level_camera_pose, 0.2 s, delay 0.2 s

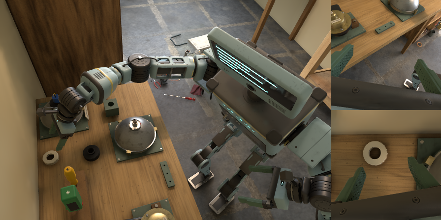R -352 879 525, -42 87 -26, -52 0 85, 76. L 328 745 316, -72 60 35, 47 5 88, 110. Base. Camera 1807, 7 78 62, 100 -9 0
R412720381458587474448500585076 L582686329428560535547505588110 B500500500

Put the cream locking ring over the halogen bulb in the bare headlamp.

R410729378455587479457500590076
